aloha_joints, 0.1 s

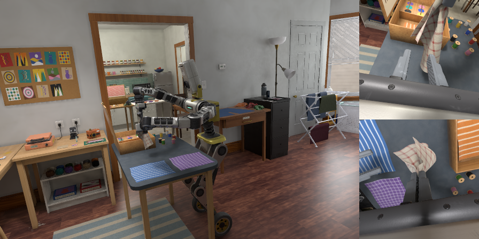R joints 116 -6 -102 41 -62 100 -134, 521 26 1098, 0 0 -100, 3 -100 0, 2. L joints 85 45 -81 70 143 -69 -73, 550 134 1035, 3 -89 -46, -100 -4 0, 32. Torso joints 373. Base. Camera 817 1611 1416, -35 -91 -21, -93 37 -7
[1.487, 0.787, -1.408, 1.220, 2.503, -1.203, -1.276, 0.29, 2.017, -0.110, -1.779, 0.723, -1.086, 1.737, -2.346, 0.02, 0.373, 0.000, 0.000, 0.000]

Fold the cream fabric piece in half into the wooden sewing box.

[1.461, 0.740, -1.365, 1.194, 2.485, -1.190, -1.268, 0.29, 2.020, -0.113, -1.774, 0.714, -1.087, 1.745, -2.350, 0.05, 0.369, 0.000, 0.000, 0.000]
